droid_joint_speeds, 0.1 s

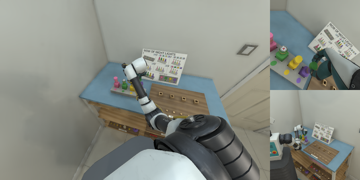R joints 26 12 104 -13 -101 34, 504 -358 189, -1 0 -100, 73 -68 0, 26, tips 14 26 124, 24 67 125, 7 68 125, -10 43 56, -22 42 51. Torso joints 440. Base. Head -32 49. Camera 59 -45 680, 56 -34 -76, -52 -85 0

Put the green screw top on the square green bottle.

[0.38, -0.32, -0.48, 0.05, 0.29, -0.59, 0.89, 0.000, 0.000, 0.000, 0.000, 0.000, 0.000, 0.000, 0.000, 0.000, 0.000, 0.000, 0.000, 0.000, 0.000, 0.000, 0.000, 0.000, 0.000, 0.00, 0.00, 0.00]
